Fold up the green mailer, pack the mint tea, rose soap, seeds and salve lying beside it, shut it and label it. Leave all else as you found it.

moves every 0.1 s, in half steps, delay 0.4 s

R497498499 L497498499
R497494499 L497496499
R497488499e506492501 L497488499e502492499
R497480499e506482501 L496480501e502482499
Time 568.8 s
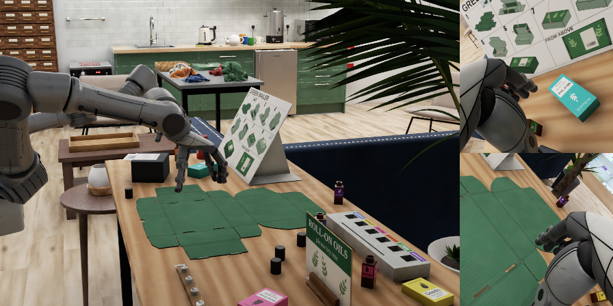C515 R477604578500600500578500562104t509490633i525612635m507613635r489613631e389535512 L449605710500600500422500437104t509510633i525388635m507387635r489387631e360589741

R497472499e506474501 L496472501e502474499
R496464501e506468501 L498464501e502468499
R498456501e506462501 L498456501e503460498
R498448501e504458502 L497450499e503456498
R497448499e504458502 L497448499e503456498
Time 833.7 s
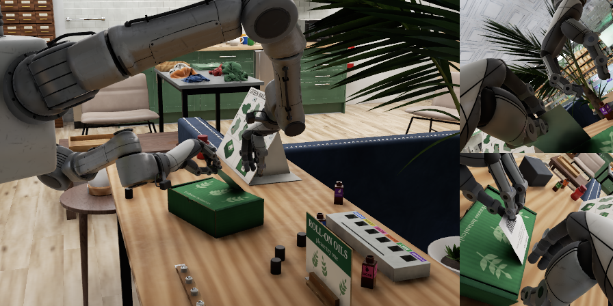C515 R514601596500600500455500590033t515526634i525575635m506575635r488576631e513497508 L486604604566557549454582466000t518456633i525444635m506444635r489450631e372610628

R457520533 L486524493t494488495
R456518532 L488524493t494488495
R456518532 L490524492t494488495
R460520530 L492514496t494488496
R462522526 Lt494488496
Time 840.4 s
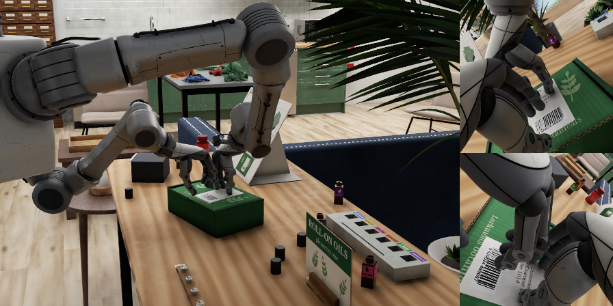C515 R494618610500600500455500589039t514520635i525574635m506577635r488576631e514511523 L476611599520597514422524442032t515474634i525425636m507425636r488425631e378617604

R499518498 L460466573501474502500
Rt501505499 L460468573501476502500
R499506498t501506499 L461470574501476502500
R493492493t501507499 L463472571501476502500
R465486473t501505499 L477482544
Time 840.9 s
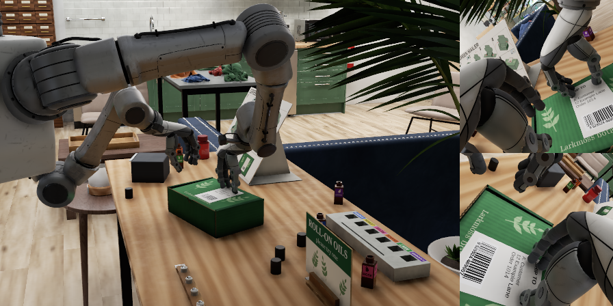C515 R497618613500600500455500589037t514522635i525575635m506575635r488576631e514512525 L465599615517597517435524428032t515474634i525425636m507425636r488425631e378614612

R437486453t500501500 L489490512
R447498461t500498501
R474514483 L496498498500498500500
R493522497 L499502503500498500500
R499518503 L499502503
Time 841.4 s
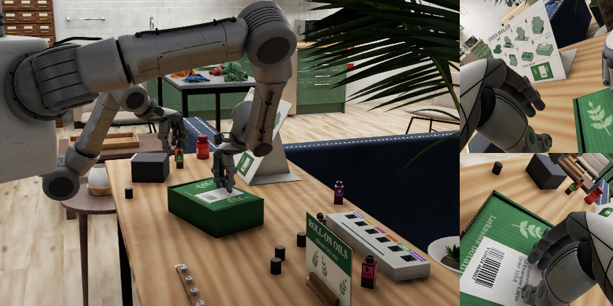C515 R490616608500600500456500590030t515529633i525575635m506575636r488576631e514509521 L458594629514597519445524420032t515474634i525425636m507425636r488425631e377612618

R500512500
R498506497
R488494489t500501500m500502501
R474486479
R467488476
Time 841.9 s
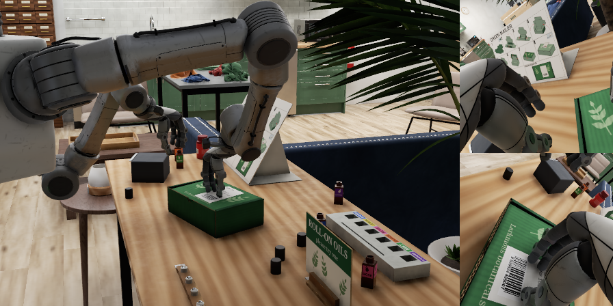C515 R487618606500600500456500590032t514526634i525575635m506574635r488576631e515511521 L458593629513597520446524419032t515474634i525425636m507425636r488425631e377612618

R468502478
R479516487m500499499
R493520497
R498514501
hold
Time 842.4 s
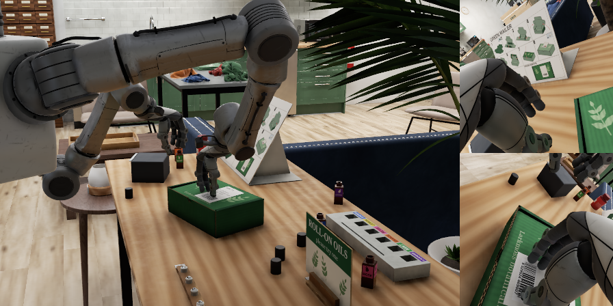C515 R481617601500600500455500590032t515527634i525575635m506576636r488576631e515509518 L458593629513597520446524419032t515474634i525425636m507425636r488425631e378612618

hold
Rm501501501
R499514498
hold
hold
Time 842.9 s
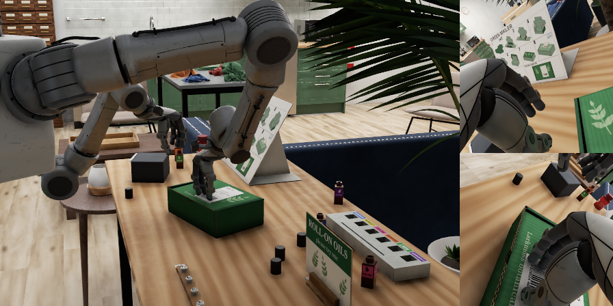C515 R480618601500600500455500590032t515526634i525575635m506574635r488576631e515510519 L458594629513597520446524419032t515474634i525425636m507425636r488425631e377612618

Ri499500501
Rm500501502 L497498502
Ri499501501m500502502
Rt500502500
Ri500502500
hold
Rm500503501
R500496500t500499500i500505500m500506501r500503500
R500466500t499495500i500509500m500511501r500506500
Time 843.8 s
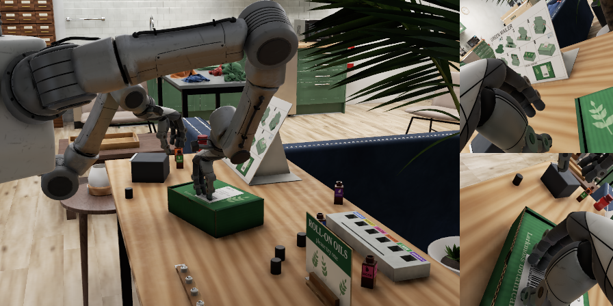C515 R480618601500600501455500589032t514526634i524574636m507574635r488576631e515511518 L457593629513597520446524419032t515474634i525425636m507425636r488425631e377612618

R505438489t498490500i500510500m500513500r500509500
R512428468m500507500r500508500
R523438448i500503500m500501500
R534452436
R540460430t500499500
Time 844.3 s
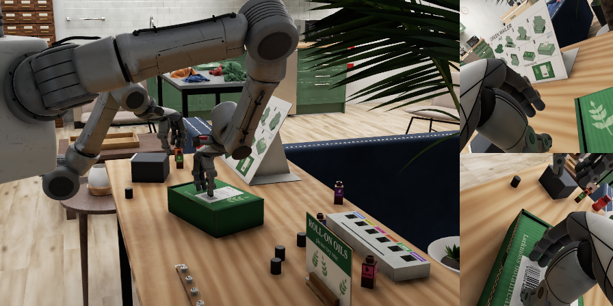C515 R482612600500600500455500590046t514521634i524583636m507585636r488582632e514504516 L458594630513597520446524419032t515474634i525425636m507425636r488425631e377612618

R541460429m500500499
R539460428e485474424
R539460428e485488416
R539460428e482498413
R540462427e480508410
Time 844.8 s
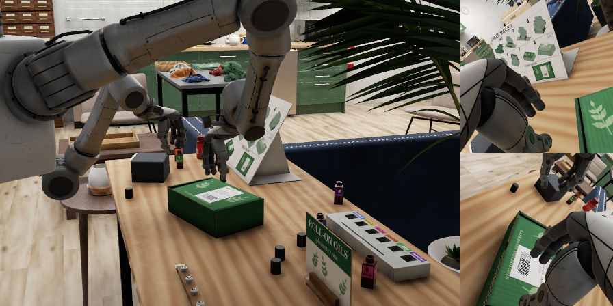C515 R491598583500600501456499590053t513516634i525586636m507586636r488586632e511492495 L458593629513597520446524419032t515474634i525425636m507425636r488425631e377612618

R531470443e485512431
R515486473
R502496496
hold
hold
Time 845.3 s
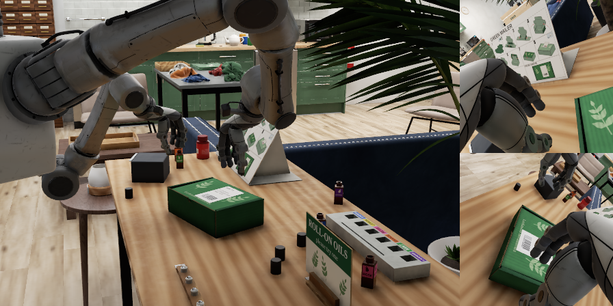C515 R501588564500600501456499590054t513516634i525586636m507586635r488586632e506492471 L458593629513597520446524419032t515474634i525425636m507425636r488425631e377612618

hold
hold
hold
R496496501
hold
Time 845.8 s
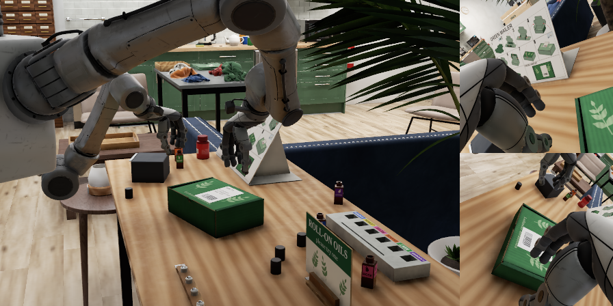C515 R502588564500600500455500589054t513516634i525586636m507586635r488586632e506492470 L458594629513597520446524419032t515474634i525425636m507425636r488425631e377612618

hold
hold
hold
hold
hold
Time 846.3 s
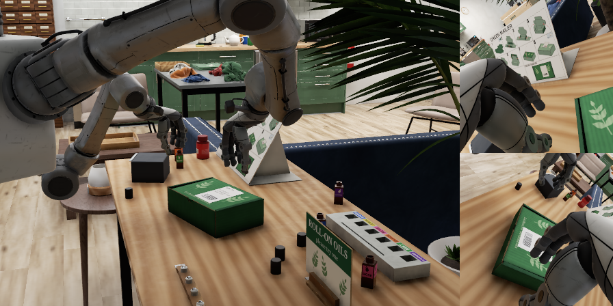C515 R502588563500600500455500590054t513516634i525586636m507586635r488586632e506492470 L458593629513597520446524419032t515474634i525425636m507425636r488425631e377612618

hold
hold
hold
hold
hold
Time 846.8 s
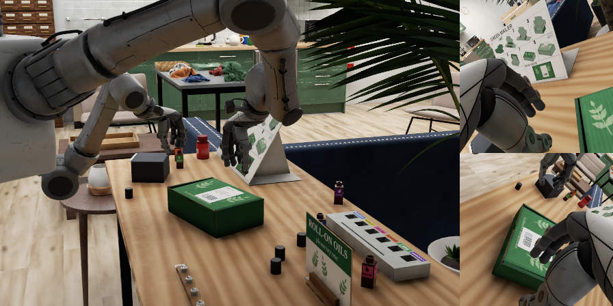C515 R502588563500600500455500590054t513516634i525586636m507586635r488586632e506492470 L458593629513597520446524419032t515474634i525425636m507425636r488425631e377612618

hold
hold
hold
hold
hold
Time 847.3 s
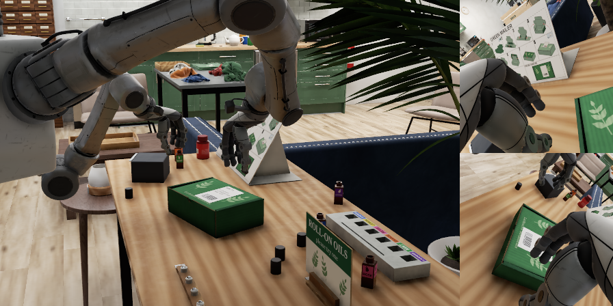C515 R502588563500600500455500590054t513516634i525586636m507586635r488586632e506492470 L458593629513597520446524419032t515474634i525425636m507425636r488425631e377612618

done
